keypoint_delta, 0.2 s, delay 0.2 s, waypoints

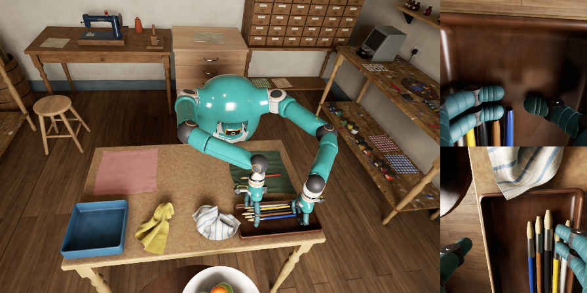R 196 914 577, 4 96 -27, -12 27 96, 101, tips 0 -59 145, 12 58 147, -12 59 146. L 414 994 617, -1 100 -1, 13 0 -99, 21, tips 0 20 130, 12 -18 131, -12 -18 131. Base. Camera 1000, 5 69 72, 100 -7 0

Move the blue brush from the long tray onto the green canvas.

R500500501500500503500500493t500500500i500500500m500500500 L491500499499500504500500495t500499500i500501500m500500500 B501500500
